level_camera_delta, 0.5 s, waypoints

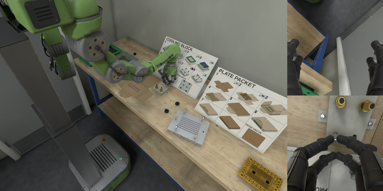R 181 779 904, 0 100 0, -81 0 58, 2, tips 18 -8 147, 18 10 147, -18 6 146, -18 -4 146. L -638 767 1059, 0 100 0, -100 0 1, 126, tips 18 74 147, 18 -74 147, -18 -74 147, -18 74 147. Base. Camera 832, 0 71 70, 100 0 0

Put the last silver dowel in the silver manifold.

R499480500500500500498t500512495i500482492m500486493r500515492 L500500499500499500500 B500500500
